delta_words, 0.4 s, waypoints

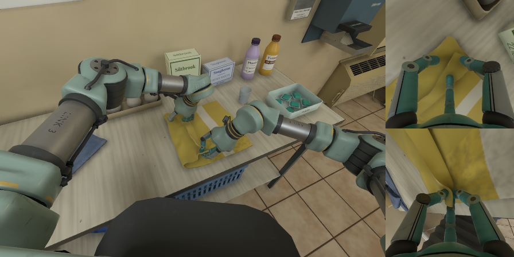R 44 559 349, -54 84 3, 63 42 -65, 0, tips 0 -9 147, 6 5 147, -4 5 147. L -67 549 529, -38 87 31, -16 -39 91, 46, tips 0 31 147, 27 -16 147, -27 -16 147. Base. Head 5 50. Camera 1451, 0 77 64, 100 0 0

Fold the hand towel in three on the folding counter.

R right 0 tipaway 0 open 45t500532477i465479465m535477464 L right 2 up 19 away 4 tipnear 1 tipright 2 close 1t500500500i500500500m501500500 B500500500
